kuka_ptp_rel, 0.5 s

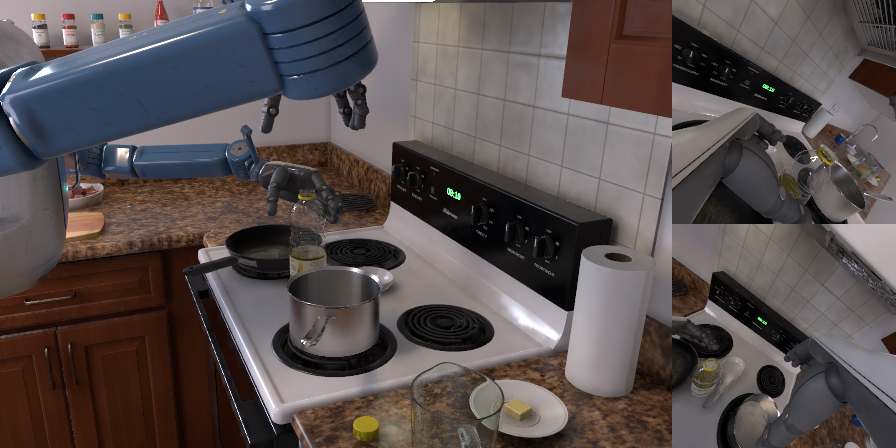R joints 108 36 -81 124 76 -97 86, 604 -46 417, 0 0 -100, 100 0 0, 136, tips 21 -15 175, 30 148 177, 6 149 178, -18 150 173, -40 147 146. L joints 21 57 -30 107 116 -36 18, 668 192 173, -17 -93 -34, -98 18 0, 126, tips 22 8 177, 29 -137 180, 6 -141 178, -18 -142 173, -40 -142 149. Torso joints 482. Camera 241 -1120 615, 34 88 -33, 93 -36 0

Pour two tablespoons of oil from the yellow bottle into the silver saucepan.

R: PTP_REL {A1 -2.09, A2 15.07, A3 -0.14, A4 5.23, A5 -1.00, A6 4.36, A7 -9.16}
L: PTP_REL {A1 1.39, A2 -5.36, A3 -7.05, A4 2.20, A5 -8.68, A6 6.65, A7 5.50}
L: GRIP(100.5)
L: SET_thumb({thumb_x 0.2, thumb_y -13.9, thumb_z 0.0})
L: SET_index({index_x -0.3, index_y 12.2, index_z -0.4})
L: SET_middle({middle_x 0.1, middle_y 14.7, middle_z -0.1})
L: SET_ring({ring_x 0.1, ring_y 14.3, ring_z -0.1})
L: SET_little({little_x 0.9, little_y 7.1, little_z 3.4})
